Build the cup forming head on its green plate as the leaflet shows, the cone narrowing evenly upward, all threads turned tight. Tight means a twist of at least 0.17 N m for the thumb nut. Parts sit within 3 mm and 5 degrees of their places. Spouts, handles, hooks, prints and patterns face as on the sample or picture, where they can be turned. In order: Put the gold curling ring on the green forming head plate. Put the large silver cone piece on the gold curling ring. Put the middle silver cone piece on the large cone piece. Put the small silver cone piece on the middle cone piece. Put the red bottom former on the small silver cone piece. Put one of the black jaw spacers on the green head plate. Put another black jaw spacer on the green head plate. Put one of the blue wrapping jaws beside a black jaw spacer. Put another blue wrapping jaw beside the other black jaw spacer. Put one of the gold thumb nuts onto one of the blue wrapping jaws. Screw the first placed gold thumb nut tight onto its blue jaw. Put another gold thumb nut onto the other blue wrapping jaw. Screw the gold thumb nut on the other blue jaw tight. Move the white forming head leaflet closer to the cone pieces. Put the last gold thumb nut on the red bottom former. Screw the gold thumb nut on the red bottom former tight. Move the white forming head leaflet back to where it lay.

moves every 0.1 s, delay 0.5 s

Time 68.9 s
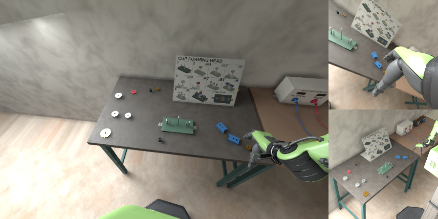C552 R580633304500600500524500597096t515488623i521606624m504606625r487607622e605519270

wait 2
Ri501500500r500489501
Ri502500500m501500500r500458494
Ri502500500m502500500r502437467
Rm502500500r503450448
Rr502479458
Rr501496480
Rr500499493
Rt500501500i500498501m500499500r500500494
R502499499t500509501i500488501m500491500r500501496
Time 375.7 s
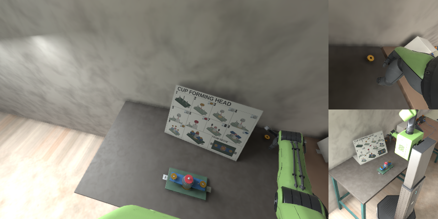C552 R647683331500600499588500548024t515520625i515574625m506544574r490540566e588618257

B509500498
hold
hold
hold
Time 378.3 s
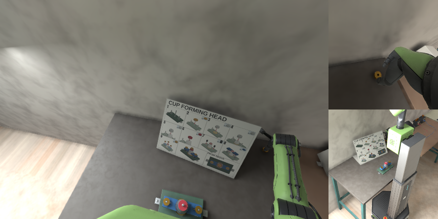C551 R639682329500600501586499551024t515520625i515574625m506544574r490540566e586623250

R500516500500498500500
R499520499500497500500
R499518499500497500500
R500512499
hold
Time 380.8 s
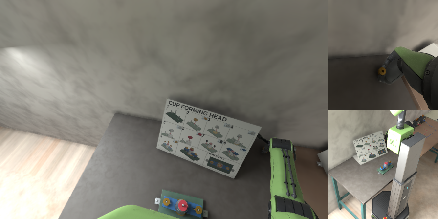C552 R639691329500600500584500554011t515529624i515566625m506544571r490540563e584623252

R499496500
R499490500500501500500m500500497r500501498
R500480500500503500500
R500470500500505500500
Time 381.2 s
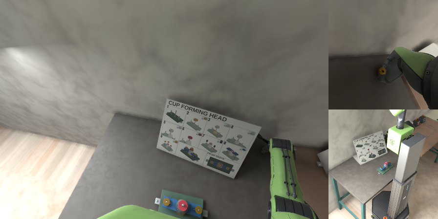C552 R639691329500600500584500554011t515529624i515566625m506544568r490540560e584623252

R500463500500506500500m500501499r500501499
R499459500500507500500
R500457500499507500500
R500456501499507500500
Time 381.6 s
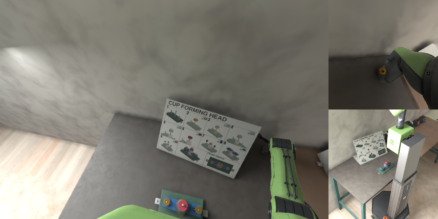C552 R639689329500600500584500554011t515529624i515566625m506544565r490541557e585623251

R500458501500507500500
R500461500500506500500
R499467500500505500500
R499475501500503500500
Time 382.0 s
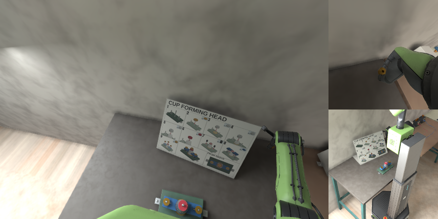C552 R639673329500600501589500546011t515529624i515566625m506545563r490542556e588622249

R500485500499502500500
hold
hold
hold
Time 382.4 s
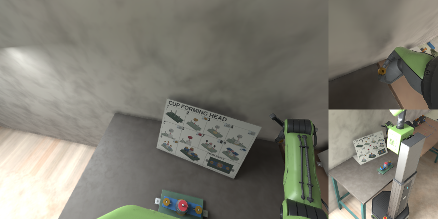C552 R639656329500600500593500537011t515529624i515566625m506545563r490542556e591619250

B498500501
B491500504
B481500509
B470500514
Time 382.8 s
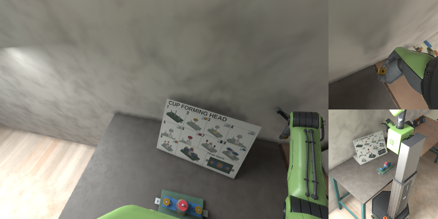C552 R639651329500600500594500535011t515529624i515566625m506545563r490542556e592618251

B460499519
B452499523
R499498500501500500500 B445499526
B439498528
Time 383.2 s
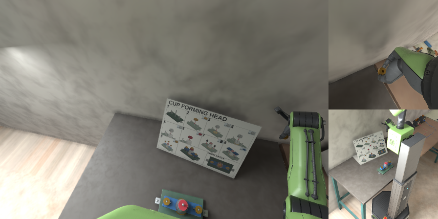C552 R639651328500600499594500535011t515529624i515566625m506545563r490542556e591618250

R499499500 B433498531
B430498532
B428498531
B428498534
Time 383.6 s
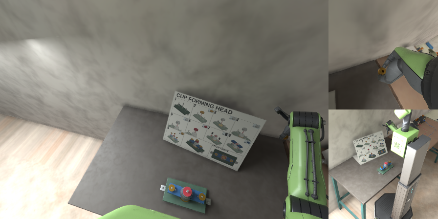C552 R639651329500600500594500535011t515529624i515566625m506545563r490542556e591618249

B429498532
B433498531
B437498529
B443498526
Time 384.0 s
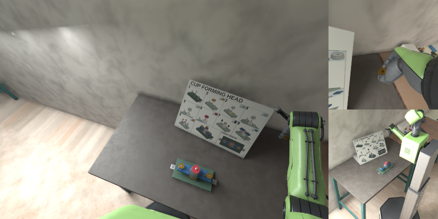C552 R639650329500600500594500535011t515529624i515566625m506545563r490542556e590618249

B450499522
R501501501 B458499518
B467499515
R501501501 B477499511
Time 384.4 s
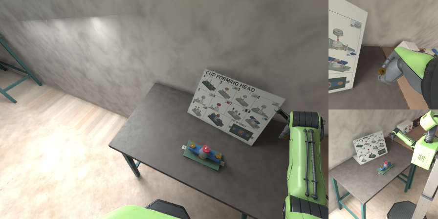C551 R639650329500600500594500535011t515529624i515566625m506545563r490542556e591619250

B488500505
hold
hold
hold
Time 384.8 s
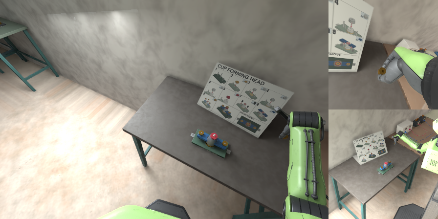C551 R639650330500600500594500535011t515529624i515566625m506545563r490542556e591619251

hold
hold
hold
hold
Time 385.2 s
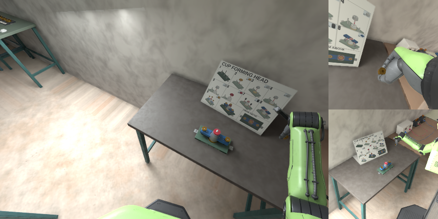C551 R639650329500600500594500535011t515529624i515566625m506545563r490542556e592619252

hold
R494502502500498500500
R486504505499495501500t500516495i503484496r500501500
R476507508498491501500
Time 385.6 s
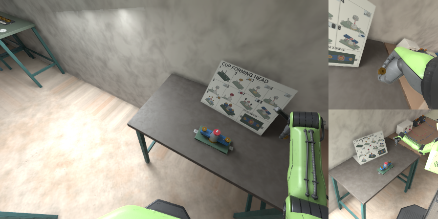C551 R639650329500600500594500535011t515529624i515566625m506545563r490542556e592619252

R469509512498487501500
R461510514498484502500
R456510515498483502500
R454509514499482502500
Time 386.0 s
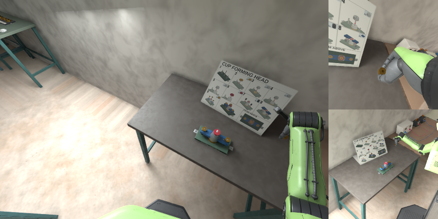C552 R637651330500600500593500537011t515529624i515566625m506545563r490542556e590619252

R453509513499482501500
R452507513499482501500
R452506513500482501500
R452504512501482501500
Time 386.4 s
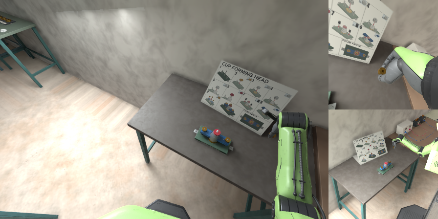C552 R624655334498600497584503554011t514530624i516567625m506545563r490543556e583624253

R451502510501482500500
R451500509502481500500
R452498509502482500500
R457497508502484500500t503516496i502484495
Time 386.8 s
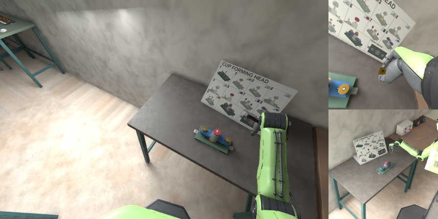C552 R605658339498600495567506574011t514530624i516567625m506545563r490543556e572629254

R463496507503486500500
R471497505503489500500
R480497502502493500500
R490498501
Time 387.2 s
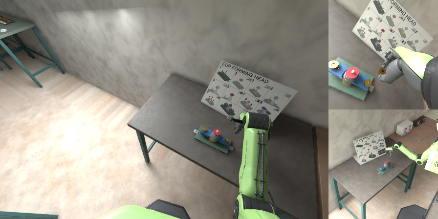C552 R586659343499600496546504589011t514530624i516567625m506545563r490543556e560632255

R496500500500499500500
hold
hold
hold
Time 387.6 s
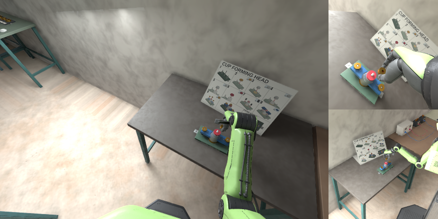C552 R572657346500600500529500596011t516530624i516566625m506545563r490543556e552634255

R499505500500500500500
R499511499
R499514498
R500512498
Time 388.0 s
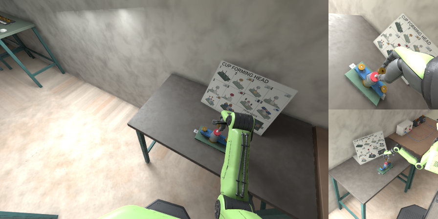C552 R570657346500600500527500596011t516530624i516566625m506545563r490543556e551634255

R500510499
R500509500
R500508500
R500507500
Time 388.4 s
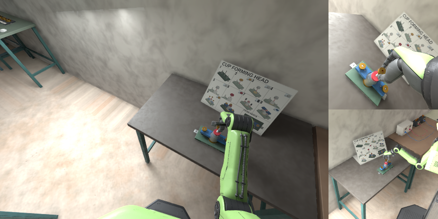C552 R570661345500600500527500596011t516530624i516566625m506545563r490543556e550634253

R500504500
hold
hold
Rt501508498i501492498
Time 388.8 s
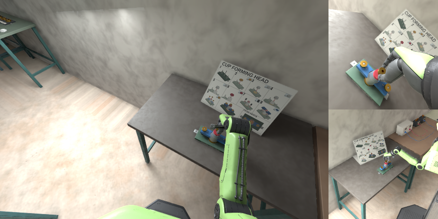C552 R570665345500600500527500596011t516530624i516566625m506545563r490543556e550635252

Rt500499500i500499500
Rt500498500i500501500
R499501500t500497500i500502500
Rt500497500i500503500
Rt500491500i500508500m500499503r500499502
Rt500488500i500511500m500500506r500498506
R500499500i500507500m500500506r500497507
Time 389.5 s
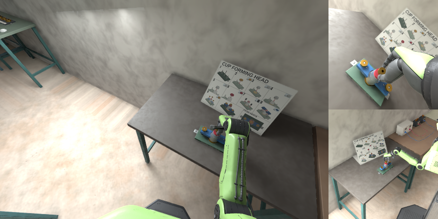C552 R570666345500600500527500596013t516528625i516568626m506545563r490543556e550635252

Rm500500506r500498506
Rm500499505r500499504
R500500500m500499504
hold
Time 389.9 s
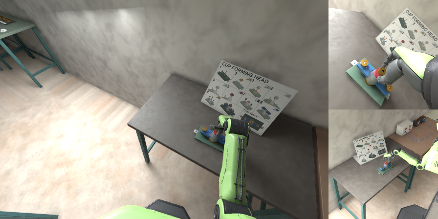C552 R570666345500600500527500596022t515522625i516574626m506544565r490543557e550635252

Ri499500500r500500501
hold
hold
R498499492
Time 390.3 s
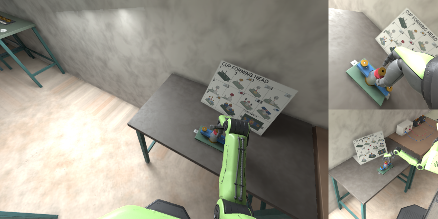C552 R570666345500600500527500596032t515515625i516579626m506543573r490540565e550635252

R496498484
R500499483500502500500
R506500488500504500500
R508501489
R504500487500503500500i501492500
R498500486500501500500i502492500
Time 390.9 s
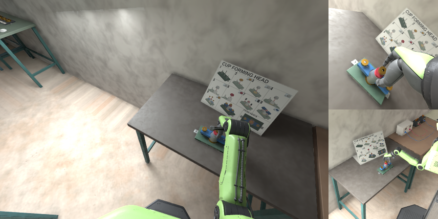C552 R569666342500600500527500596032t515514625i515580626m506543574r490540566e549636249

R492500487499499500500i502492499
R487500491499497500500i502492499
R483500496500495500500
R482501502500494500500
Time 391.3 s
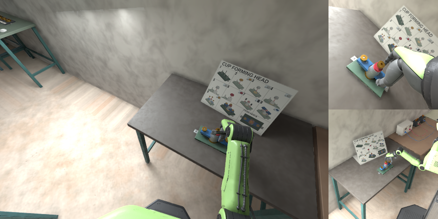C552 R572666337500600500531500595034t515514625i514584626m506543574r490540566e551637245

R483500508500493500500i501501501
R489500513500495500500i500504501
R496500517500497500500i499504501
R504500516500500500500
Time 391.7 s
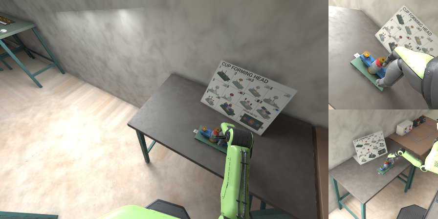C551 R568666334500600500528500596029t515514625i515574624m506543574r490540566e548638241

R510500512500503500500
R513500505500505500500i500501500
R515500500500505500500
R515500494500505500500i499499499
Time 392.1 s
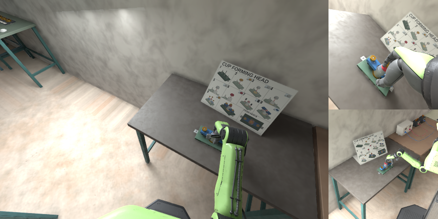C552 R564666338500600500521500598031t515514625i516578626m506543574r490540566e545637245

R514501490500505500500
R510501487500504500500i499494499
R504500486500503500500i500492500
R498500486i500492500
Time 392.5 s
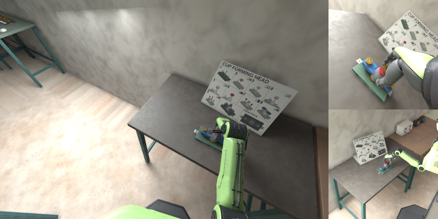C552 R568666341500600500526500597033t515514625i516583626m506543574r490540566e549636248

R492500486500499500500i501492500
R487500490500497500500i502492500
R483500494500495500500
R482500501499493500500i502499500
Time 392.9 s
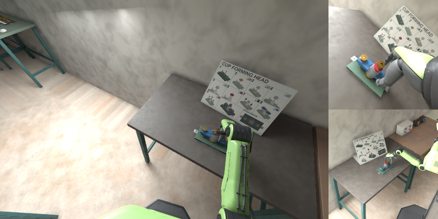C552 R572666338500600500531500595034t515514625i514583625m506543574r490540566e551637245

R483501507499493500500i501502500
R490500514500495500500i500504501
R496500517i499504501
R504500515500500500500
